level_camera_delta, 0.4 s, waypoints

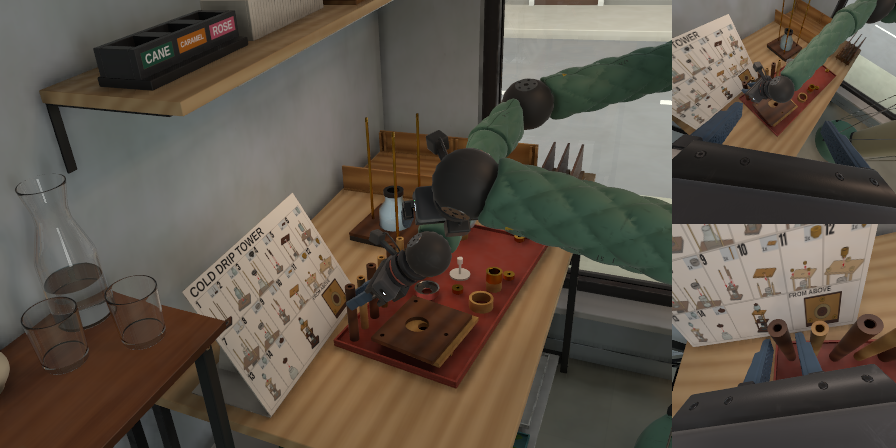R -27 808 1124, -71 65 29, 37 0 93, 32. L 128 497 891, -2 64 77, 100 0 3, 110. Camera 927, -4 49 87, 100 9 0

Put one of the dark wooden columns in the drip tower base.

R487512506500500501500 L501500500
